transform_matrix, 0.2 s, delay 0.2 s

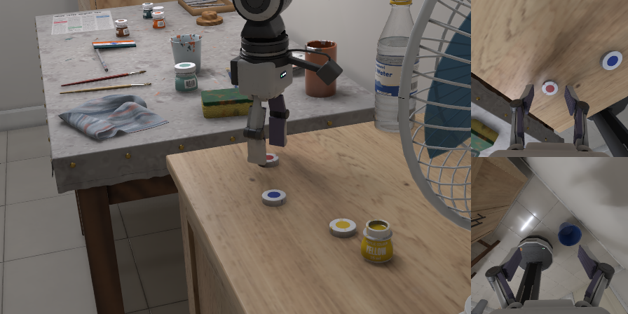R 680 -248 239, 0 0 -100, 0 -100 0, 96. L 507 597 27, 0 0 -100, 0 -100 0, 56. Camera 898 -187 418, -45 79 -42, 88 47 -5
right matrix: 1.000 0.000 -0.003 0.680 0.000 -1.000 -0.001 -0.248 -0.003 0.001 -1.000 0.239; gripper: 0.096
left matrix: 1.000 -0.002 -0.002 0.507 -0.002 -1.000 -0.002 0.597 -0.002 0.002 -1.000 0.027; gripper: 0.056

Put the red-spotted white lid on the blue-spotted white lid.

right matrix: 1.000 0.000 -0.001 0.679 0.000 -1.000 0.000 -0.247 -0.001 0.000 -1.000 0.239
left matrix: 1.000 -0.001 0.001 0.507 -0.001 -1.000 -0.002 0.597 0.001 0.002 -1.000 0.016
